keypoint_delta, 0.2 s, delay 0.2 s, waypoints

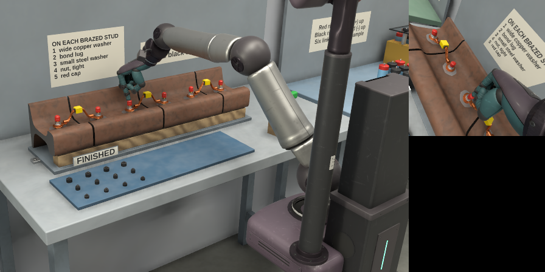R -210 600 1602, -2 100 1, -93 -2 37, 0, tips 21 44 81, 17 48 125, 6 44 74, -10 40 66, -22 39 60. Base. Camera 1539, 2 41 91, 100 -4 0

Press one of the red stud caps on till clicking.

R504527500506499498506500498t500500500i500500501m500500500r500500500l500500500 B499500500
